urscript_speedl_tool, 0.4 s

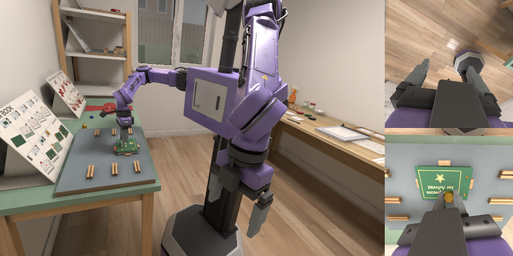R -292 451 874, 0 100 1, 53 1 -85, 23. L 114 298 305, 0 100 0, -62 0 78, 94. Base. Camera 1294, 4 38 92, 99 -10 0

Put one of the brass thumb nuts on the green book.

speedl(in_tool([-0.048, 0.066, -0.005, 0.00, 0.01, -1.34]), a=5) # right
rq_move(255) # right
speedl(in_tool([0.000, 0.000, 0.000, 0.00, 0.00, 0.00]), a=5) # left
rq_move(0) # left
set_base([0.000, 0.000, 0.000])
